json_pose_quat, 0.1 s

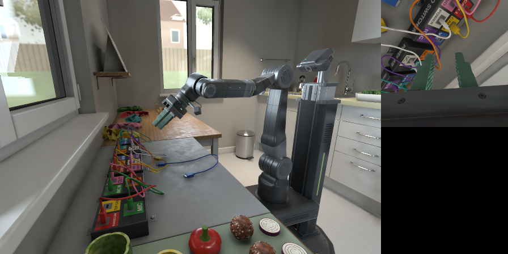R 634 -9 932, 73 -5 -68, 52 68 51, 30. Base. Camera 712 714 1103, -27 -93 -25, -96 28 -2
{"arm": {"position": [0.634, -0.009, 0.932], "rotation": [0.372, 0.374, 0.838, 0.138], "gripper": 0.030}, "base": [0.000, 0.000, 0.000]}

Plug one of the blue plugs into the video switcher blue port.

{"arm": {"position": [0.618, -0.012, 0.915], "rotation": [0.392, 0.226, 0.889, 0.072], "gripper": 0.033}}
